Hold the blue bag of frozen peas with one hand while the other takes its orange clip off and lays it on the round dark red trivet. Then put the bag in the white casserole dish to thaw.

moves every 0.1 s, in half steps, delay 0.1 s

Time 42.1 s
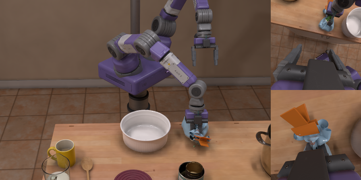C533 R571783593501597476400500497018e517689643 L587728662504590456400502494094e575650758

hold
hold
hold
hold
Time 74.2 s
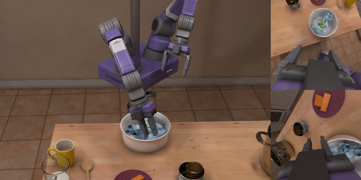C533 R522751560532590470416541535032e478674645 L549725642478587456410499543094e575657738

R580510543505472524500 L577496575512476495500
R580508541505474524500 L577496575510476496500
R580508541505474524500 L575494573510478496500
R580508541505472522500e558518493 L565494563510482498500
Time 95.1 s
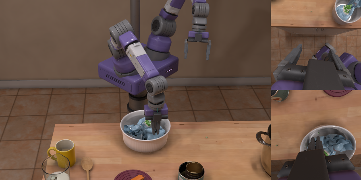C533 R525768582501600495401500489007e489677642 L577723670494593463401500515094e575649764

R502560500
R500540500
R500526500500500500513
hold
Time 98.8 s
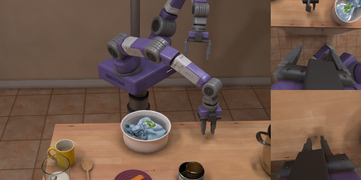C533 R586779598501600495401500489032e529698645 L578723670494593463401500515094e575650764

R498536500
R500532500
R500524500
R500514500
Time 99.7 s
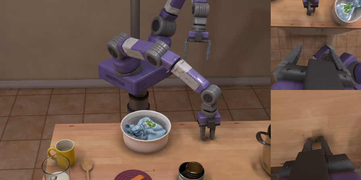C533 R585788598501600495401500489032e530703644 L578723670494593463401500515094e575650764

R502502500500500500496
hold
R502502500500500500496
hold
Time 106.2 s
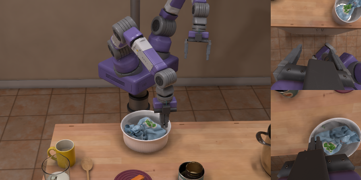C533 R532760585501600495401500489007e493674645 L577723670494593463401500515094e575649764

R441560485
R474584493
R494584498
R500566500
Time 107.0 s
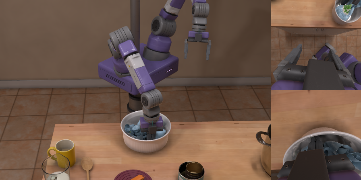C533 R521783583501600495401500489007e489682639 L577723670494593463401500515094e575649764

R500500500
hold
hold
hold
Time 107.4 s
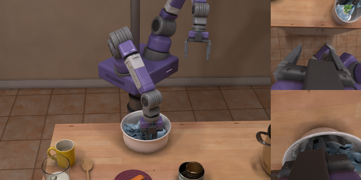C533 R521783583501600495401500489020e489682639 L578723670494593463401500515094e575649764

hold
R500480500
R500458500
R500436500
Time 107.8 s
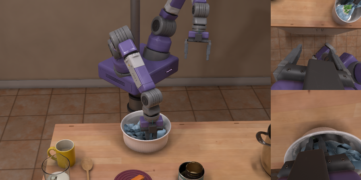C533 R521780583501600495401500489020e489681640 L578723670494593463401500515094e575649764

R500422502
R500408506
R499400514500500500540
R499404534500500500540
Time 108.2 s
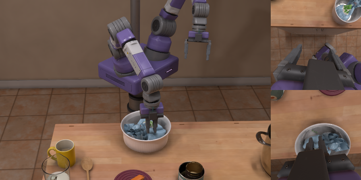C533 R521762584501600495401500489020e487674645 L578723670494593463401500515094e575649764

R498416556500500500540
R497426574500498500540
R496434580500500500540
R497442574502500500540
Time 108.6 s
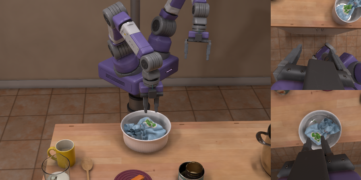C533 R520744597501600494401500488042e482661657 L578723670494593463401500515094e575649764

R499452562502500500540
R498466546502500500534
R499478532
R501488516
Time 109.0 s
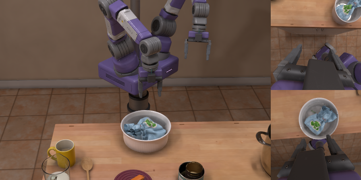C533 R519735609501600495401501489079e477654669 L578723670494593463401500515094e575649764

hold
R500500500
hold
hold
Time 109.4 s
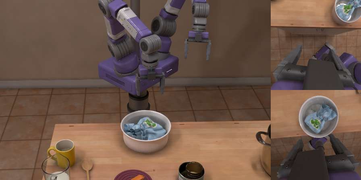C533 R519734610501600495401501488094e476653671 L578723670494593463401500515094e575649764

hold
hold
hold
hold
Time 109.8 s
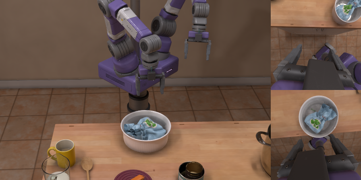C533 R519734610501600495401501489094e476653671 L578723670494593463401500515094e575649764

hold
hold
hold
hold
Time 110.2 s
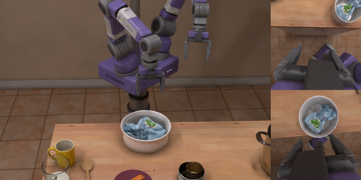C533 R519734610501600495401501489094e476653671 L578723670494593463401500515094e575649764

done
